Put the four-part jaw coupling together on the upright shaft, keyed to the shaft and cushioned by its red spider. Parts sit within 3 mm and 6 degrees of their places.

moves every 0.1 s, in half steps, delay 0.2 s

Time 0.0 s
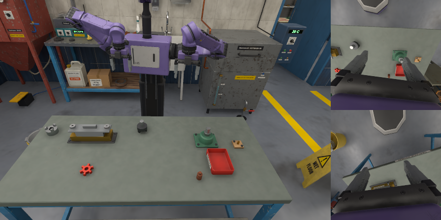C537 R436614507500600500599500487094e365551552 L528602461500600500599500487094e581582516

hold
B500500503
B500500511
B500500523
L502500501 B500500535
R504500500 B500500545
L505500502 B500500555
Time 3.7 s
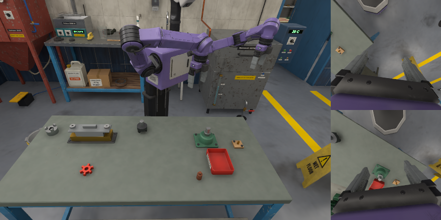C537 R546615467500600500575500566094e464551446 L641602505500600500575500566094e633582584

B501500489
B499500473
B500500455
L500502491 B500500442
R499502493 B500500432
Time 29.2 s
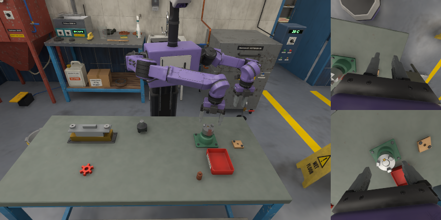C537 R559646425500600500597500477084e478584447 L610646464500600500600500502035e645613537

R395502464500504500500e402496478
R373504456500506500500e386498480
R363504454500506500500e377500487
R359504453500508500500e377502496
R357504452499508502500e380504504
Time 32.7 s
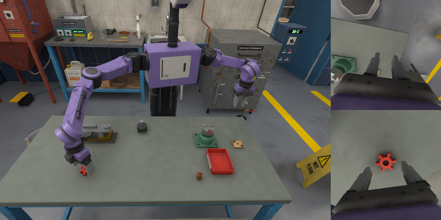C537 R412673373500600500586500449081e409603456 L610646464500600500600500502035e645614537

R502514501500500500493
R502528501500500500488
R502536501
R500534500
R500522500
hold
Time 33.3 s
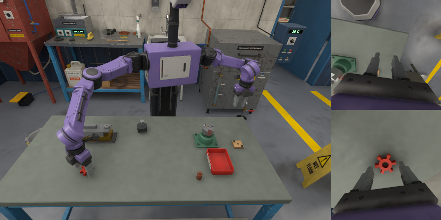C537 R412676374500600500586500449069e410604456 L610646464500600500600500502035e645614537

R500504500
R500500500500500500484
hold
R500500500
hold
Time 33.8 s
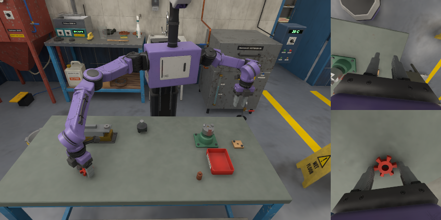C537 R412679373500600500586500449057e411605455 L610646464500600500600500502035e645614537

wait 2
R500482500
R500462500
R500428500
R501400503
R509376504500498500500e485462513
R521366507500494500500
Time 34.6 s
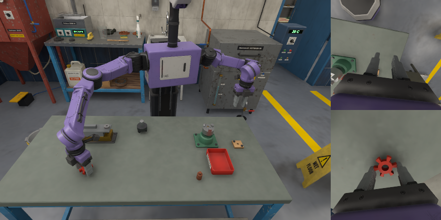C537 R412674373500600500586500449057e410603456 L610646464500600500600500502035e645614537

R552376516501490498500
R582400528500488500500
R615434538500486500500
R631464545502484501500e494482508
R643484548503484499500e502490501
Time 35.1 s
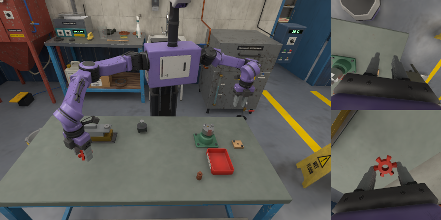C537 R418651375500600499588500452057e407595459 L610646464500600500600500502035e645613537

R646494550503482499500e510492491
R649498549501484498500e517492486
R649498549501484498500e523490482
R648498551501484498500e534488473
R648498551501484498500e542484469
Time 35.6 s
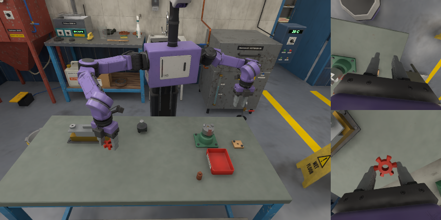C537 R442646383500600500592500461057e407592459 L610646464500600500600500502035e645613537

R646498550500482500500e547484468
R646498550500484500500e554480467
R646498550500484500500e565482463
R646498550501484498500e572484462
R647498548501484498500e581486461
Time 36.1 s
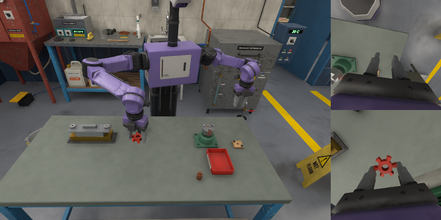C537 R474645394500600500596500473057e415589454 L610646464500600500600500502035e645613537

R645496547501482498500e586486464
R645498547500484500500e593486467
R645496549500484500500e601486470
R646496550500484500500e607488476
R646496550501484498500e609492481
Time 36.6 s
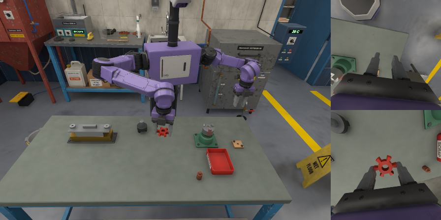C537 R502645403500600500599500483057e431586446 L610646464500600500600500502035e645613537

R646496550499484497500e616496486
R645498549499484497500e619496494
R645498549499484497500e624500501
R645500549500484500500e629506509
R635506545500488500500e624512516
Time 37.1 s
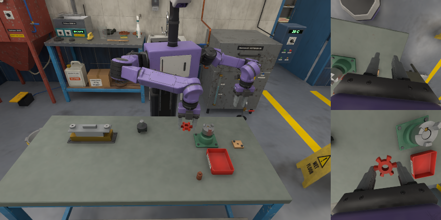C537 R531644413500600500600500494057e453584443 L610646464500600500600500502035e645613537

R620514540498492499500e612516519
R588522528499496497500
R555528518
R525522507
hold
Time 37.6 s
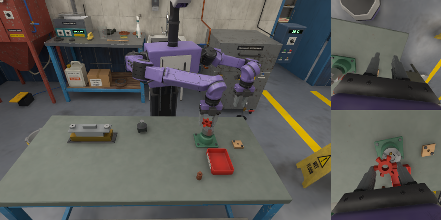C537 R556646422499600500600501502057e476586445 L610646464500600500600500502035e645613537

hold
hold
hold
hold
R498504499
R500508500
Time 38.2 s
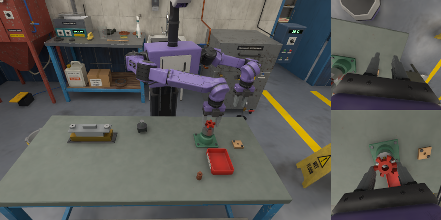C537 R559649423500600500600500502057e479587446 L610646464500600500600500502035e645613537

R500512500
R500514500
R500514500
R500514500
R500514500
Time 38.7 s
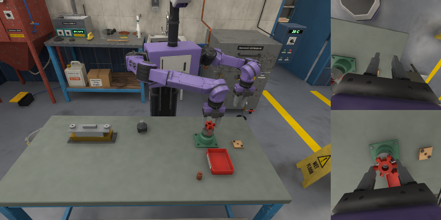C537 R559651423500600500600500502057e479588446 L610646464500600500600500502035e645613537

R500514500
R500514500
R500514500
hold
hold
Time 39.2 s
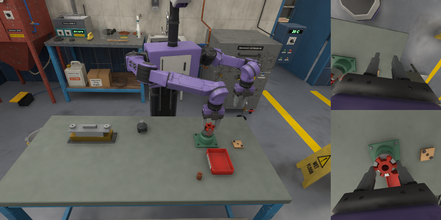C537 R560653422500600500600500502057e479589446 L610646464500600500600500502035e645613537

hold
R497502501500500500514
hold
hold
R500500500
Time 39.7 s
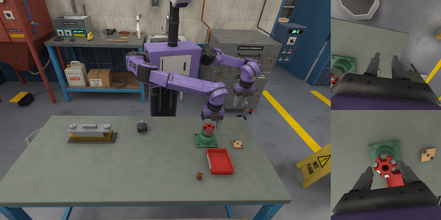C537 R559654423500600500600500502071e479590446 L610646464500600500600500502035e645613537

R500496500500500500507
R500482500e500498500
R500464500e499488502
R500452500e498482504
R500450500e500478504
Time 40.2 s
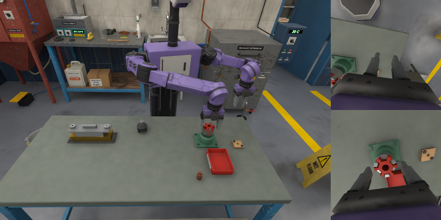C537 R559653423500600500600500502078e479589446 L610646464500600500600500502035e645613537

R500464500
R500480500500500500503
hold
hold
hold
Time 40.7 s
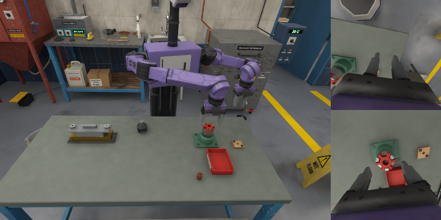C537 R559646423500600500600500502081e479586446 L610646464500600500600500502035e645613537

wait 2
R482500505500500500497
R460502511500498500492
R426504518500494500500e421490480
R399504525500492500495e391488480
R379506531500488500500e369490483
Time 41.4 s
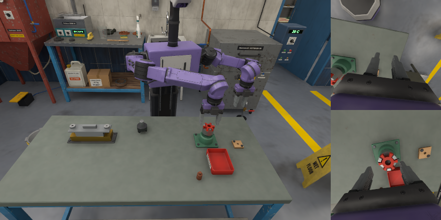C537 R556646423500600500600500503073e477586446 L610646464500600500600500502035e645613537

R366506535500486500495e362492491
R361508537502484501500e359496501
R359508536501482503495e360504510
R359508536501482503500e359508521
R357508535501482503495e362512530
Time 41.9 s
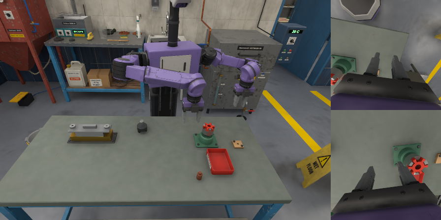C537 R533647429501600499599499511058e453584443 L610646464500600500600500502035e645613537

R358508538502482501500e363514542
R358508538502484501497e365518554
R358508538501482503500e367524563
R358508538501482503500e370530576
R359508536501482503500e373536588
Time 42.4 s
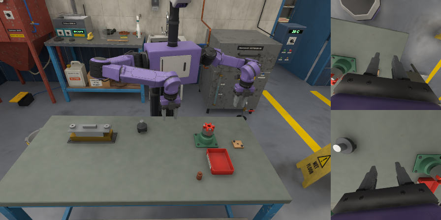C537 R505649436501600499597499523050e425586449 L610646464500600500600500502035e645613537

R359512536501484503500e381542600
R369522534501486503500
R383536531501486503500
R416546522
R448548514
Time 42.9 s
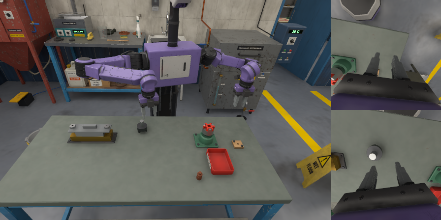C537 R479651442501600499594500533050e400593466 L610646464500600500600500502035e645613537

R475536506
hold
hold
hold
hold
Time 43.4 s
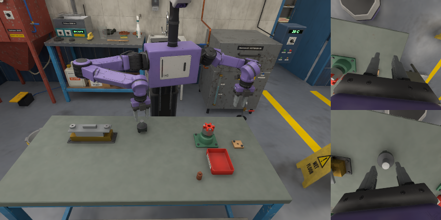C537 R470658444500600500593500536050e392599476 L610646464500600500600500502035e645613537

R500514500500500500497
R500530500500500500489
R500548500
R500554500500500500497
R500550500
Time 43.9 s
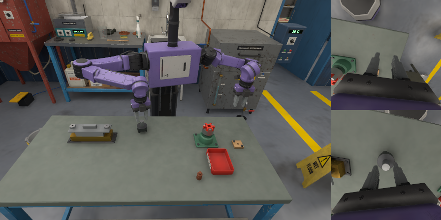C537 R470661444500600500593500536039e392599476 L610646464500600500600500502035e645613537

R500538500
hold
R500510500
hold
R500502500501500498475
